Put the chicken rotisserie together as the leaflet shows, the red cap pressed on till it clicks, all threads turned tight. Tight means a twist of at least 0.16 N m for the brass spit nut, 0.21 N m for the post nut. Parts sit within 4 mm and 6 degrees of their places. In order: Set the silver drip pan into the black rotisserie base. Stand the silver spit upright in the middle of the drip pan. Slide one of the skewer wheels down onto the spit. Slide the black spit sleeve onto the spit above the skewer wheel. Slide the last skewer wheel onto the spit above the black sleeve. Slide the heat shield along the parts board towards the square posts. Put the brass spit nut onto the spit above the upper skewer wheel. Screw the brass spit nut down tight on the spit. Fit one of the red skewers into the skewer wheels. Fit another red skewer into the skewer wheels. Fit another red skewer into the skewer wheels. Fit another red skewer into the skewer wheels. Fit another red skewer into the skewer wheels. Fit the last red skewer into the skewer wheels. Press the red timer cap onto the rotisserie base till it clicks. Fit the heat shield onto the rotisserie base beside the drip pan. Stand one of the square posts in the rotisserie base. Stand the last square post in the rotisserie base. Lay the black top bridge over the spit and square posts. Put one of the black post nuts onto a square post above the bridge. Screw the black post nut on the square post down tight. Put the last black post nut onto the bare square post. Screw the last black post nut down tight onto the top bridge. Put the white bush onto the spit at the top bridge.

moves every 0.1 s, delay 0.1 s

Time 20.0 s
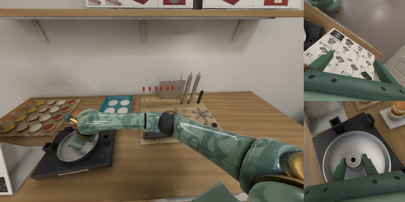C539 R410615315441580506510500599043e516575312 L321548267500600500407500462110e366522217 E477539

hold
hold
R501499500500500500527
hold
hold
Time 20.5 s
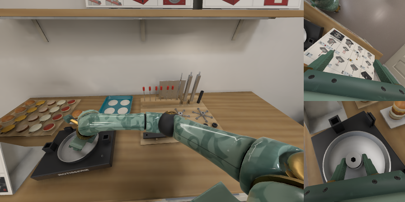C539 R410616315441580507510500599045e516575311 L321548267500600500407500462110e366522217 E477539

hold
R504495499
R510486498
R518479502
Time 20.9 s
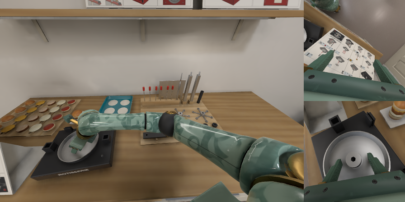C539 R411615314441580507511500599070e516575312 L321548267500600500407500462110e366522217 E477539

R525478508
R531482513498505500500
R534486519493513500500
R535490522489521500500
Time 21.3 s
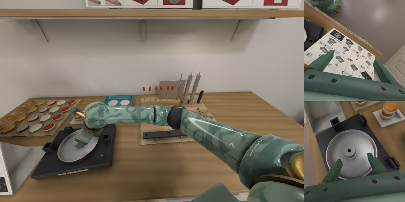C539 R421607317441580508513500599070e525573318 L321548267500600500407500462110e366522217 E477539

R533492521487527500500
R532494520486530500500
R532495519486531501500e523502504
R532496519487531502500
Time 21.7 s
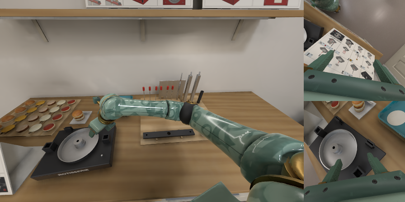C539 R435603326444582514548518586070e537572322 L321548267500600500407500462110e366522217 E477539

R532497520487531503500
R532498520487530503500
R531497519488530504500
R531498518489531504465
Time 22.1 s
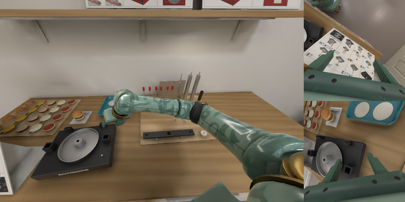C539 R449602335449583523579535551070e548573324 L321548267500600500407500462110e366522217 E477539

R532498519489531505500
R532498519489531506500
R532499519490531507500
R532500519491531507500
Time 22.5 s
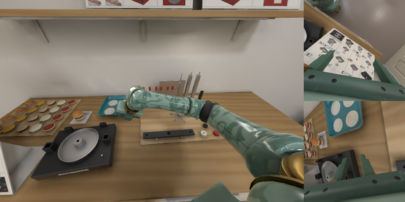C539 R462601343454583531588546505035e558572324 L321548267500600500407500462110e366522217 E477539

R532500519491531508500
R532500519491531509500
R532500519492531509500
R532501519493530510500e521504493
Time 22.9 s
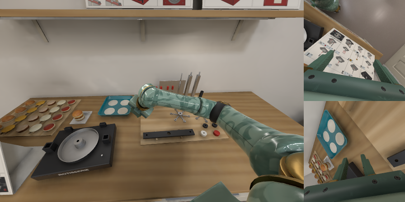C539 R476601351460583539574554459035e568573322 L321548267500600500407500462110e366522217 E477539

R532500519493530511500e521505492
R532501519493530511500
R532501518494530512500
R532501518495530512500
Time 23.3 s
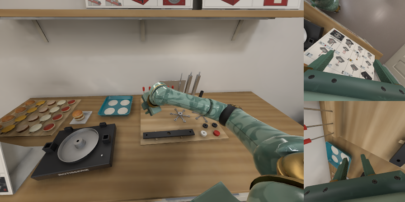C539 R490601359467582547538557427035e577574319 L321548267500600500407500462110e366522217 E477539

R532501519495530513500
R532502519495530514500
R532502519496530514500
R532501519497529514500
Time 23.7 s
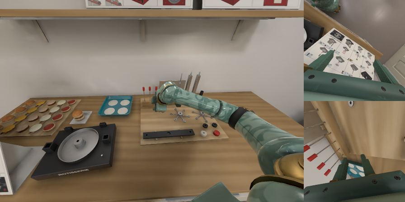C539 R504602368473580554491554416035e586574315 L321548267500600500407500462110e366522217 E477539

R532501519497529515500
R532502519498529516500
R531502519499529516500
R531502519499528517500
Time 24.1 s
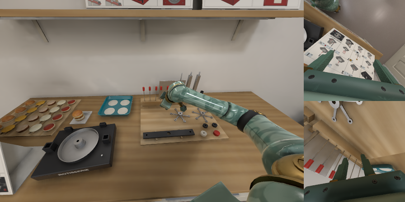C539 R518603376480577560445542428035e592575311 L321548267500600500407500462110e366522217 E477539

R531502519500528518500
R532502520500528518500
R531502520501528518500
R531502520501526517500
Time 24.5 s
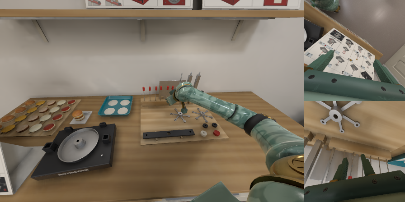C539 R531604384487574566412522459035e597575307 L321548267500600500407500462110e366522217 E477539

R532502520501523516500
R528502519502516512500
R521501515501508506500
R513501509
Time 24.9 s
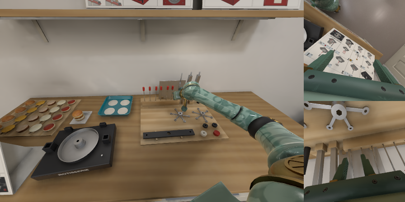C539 R544605393494570571400501490035e600576305 L321548267500600500407500462110e366522217 E477539

hold
R501499500501500500500
hold
hold
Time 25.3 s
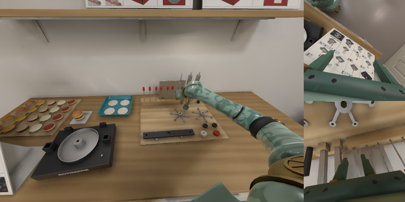C539 R548606395494570571400499493035e601576304 L321548267500600500407500462110e366522217 E477539

R499506507
R498512514
R498515517
R498516516499501500500
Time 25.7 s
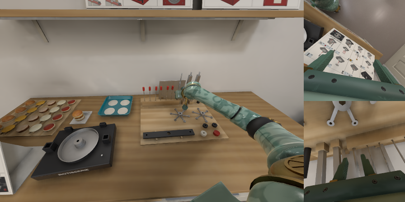C539 R547608399494570571400499493035e598577305 L321548267500600500407500462110e366522217 E477539

R499513514
R499510510
R500505505
hold
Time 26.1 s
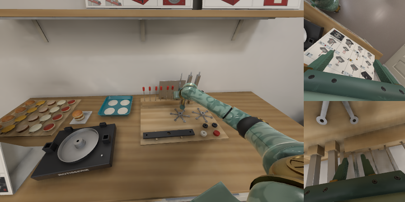C539 R547614405495571571400499494035e593580308 L321548267500600500407500462110e366522217 E477539

R500499500
R500499500501500500465
hold
R500500499500500500500
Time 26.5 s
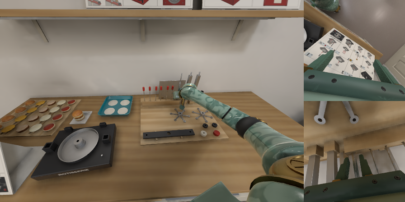C539 R547615405495570571400499494012e593580308 L321548267500600500407500462110e366522217 E477539

hold
hold
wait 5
R500490499
R500479499
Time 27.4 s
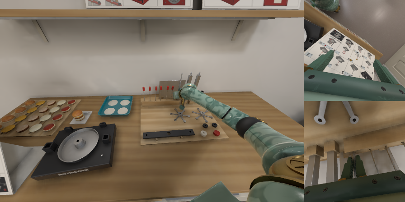C539 R547615405495570571400499494009e593580308 L321548267500600500407500462110e366522217 E477539

R500469500
R500467499
R500467499
R500470497
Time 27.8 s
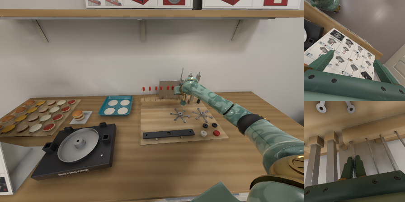C539 R546604405495570571400499494009e594576309 L321548267500600500407500462110e366522217 E477539

R499477485500499500500
R495485470500497500500
R487487458500494500500
R477486453500490500500
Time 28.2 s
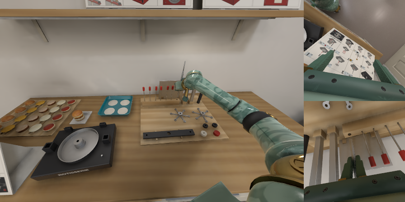C539 R545594398494570571400499492009e598573308 L321548267500600500407500462110e366522217 E477539

R469487453499488500500e511492495
R463488456499488500500e503495500
R459489459500488500500
R457490460500487500500
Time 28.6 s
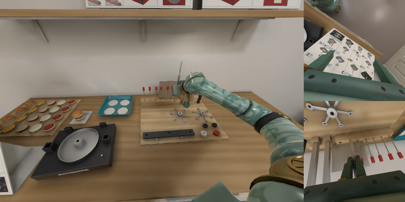C539 R533588379483570569403500476009e602571306 L321548267500600500407500462110e366522217 E477539

R455491462499487501500
R453492464499488501500
R452493466500488500500
R451493467500488500500
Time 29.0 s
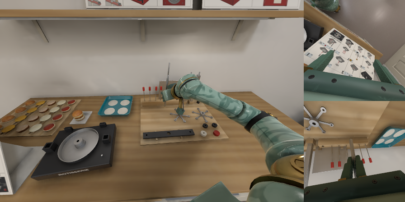C539 R514585363470570565409499459009e595573310 L321548267500600500407500462110e366522217 E477539

R451494467500487500500
R451494468500487500500
R450496470500488501500
R449497471500488501500
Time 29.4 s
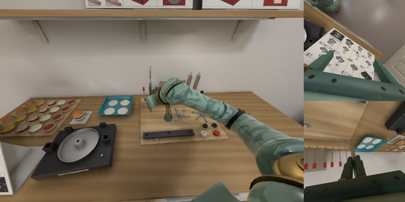C539 R493582350460570559418500443009e580577317 L321548267500600500407500462110e366522217 E477539

R449498472500488500500
R449499472500488500500
R449501473500488501500
R448502474500488501500
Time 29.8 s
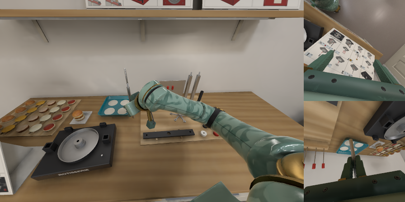C539 R471582338450570551429500430009e560579321 L321548267500600500407500462110e366522217 E477539

R448503475500488501500e456506495
R448504476500487501500e458506492
R448506477500487501500
R448508478500488501500
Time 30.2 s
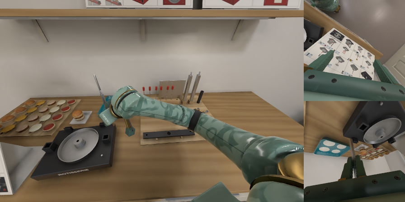C539 R448583327441570541443500418009e542580319 L321548267500600500407500462110e366522217 E477539

R448510480500488501500
R448512482500488501500
R452513484500490501500
R459513487500493501500
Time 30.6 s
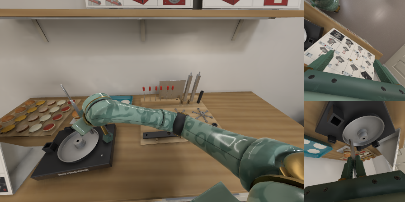C539 R425587319435570529458500409009e525580314 L321548267500600500407500462110e366522217 E477539

R470511491500496501500
R480508495
R491504498
R498501500
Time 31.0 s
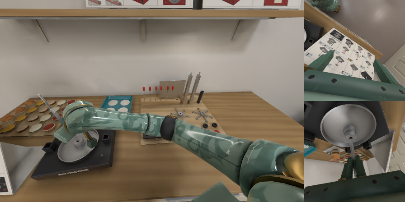C539 R411592314433570525465500406009e515579309 L321548267500600500407500462110e366522217 E477539

hold
hold
hold
hold
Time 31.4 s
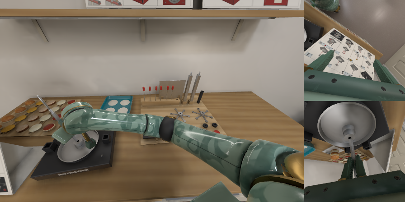C539 R410593314433570525465499406009e515579309 L321548267500600500407500462110e366522217 E477539

R501499500
hold
R501499500
R501499500
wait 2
R500502501
R499505502
R499507501
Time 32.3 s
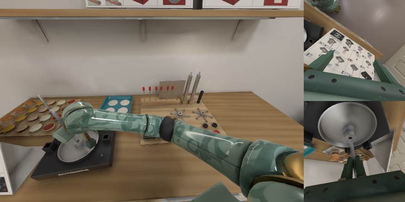C539 R410593315433570525465499406009e515579309 L321548267500600500407500462110e366522217 E477539

R500507500
R500504499
hold
hold
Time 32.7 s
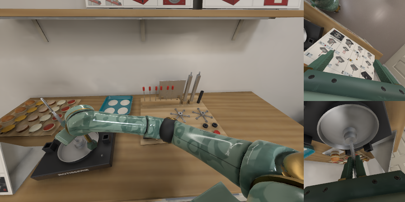C539 R409596315433570525465499406009e515580308 L321548267500600500407500462110e366522217 E477539

hold
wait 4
R501509499
R501518499
R500518499
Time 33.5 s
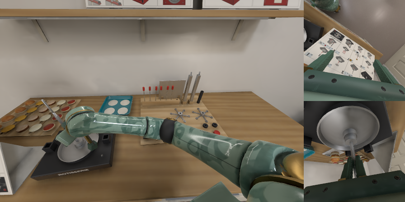C539 R409599315433570525465500406009e515581308 L321548267500600500407500462110e366522217 E477539

R500512500
R501506499
hold
hold
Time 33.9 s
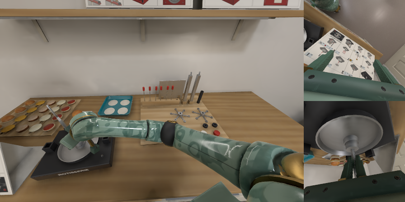C539 R409603315433570525465500406009e516583307 L321548267500600500407500462110e366522217 E477539

hold
R500499499500500500525
hold
hold
R501500500
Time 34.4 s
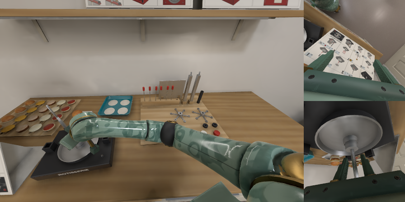C539 R409603315433570525465500406034e516583307 L321548267500600500407500462110e366522217 E477539

R502498500
R509491497
R516484495
R523482494
